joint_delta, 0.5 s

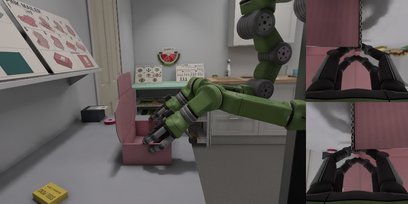R joints -16 -41 53 91 0 -62 -53, 530 -124 937, 79 0 -61, 0 100 0, 4, tips 18 -10 146, 18 10 145, -18 6 146, -18 -4 146. L joints -15 -45 56 90 3 -60 -57, 524 124 938, 79 -2 -62, 3 100 0, 4, tips 18 12 146, 18 -8 146, -18 -7 146, -18 4 146. Torso joints 758. Base. Camera 453 720 1215, 9 -97 -22, -100 -8 -4

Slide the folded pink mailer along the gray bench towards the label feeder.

R500499498500498503500496t500511494i500482491m500483491r500518490 L500500497499498503498496t501488494i500521490m500518491r500481490 B576503500
